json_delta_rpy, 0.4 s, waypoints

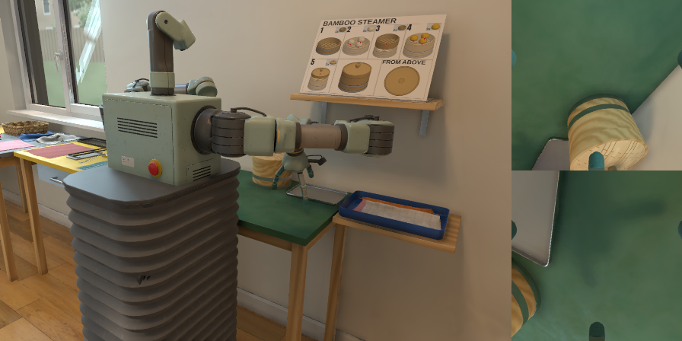R 440 -214 85, 37 6 -93, -91 23 -35, 142, tips 0 -82 147, 71 41 147, -71 41 147. L 485 181 174, 26 -4 -97, 50 86 9, 142, tips 0 82 146, 71 -41 147, -71 -41 146. Base. Camera -643 -717 484, 81 51 -28, 54 -84 3

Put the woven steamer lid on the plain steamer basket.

{"done": true}
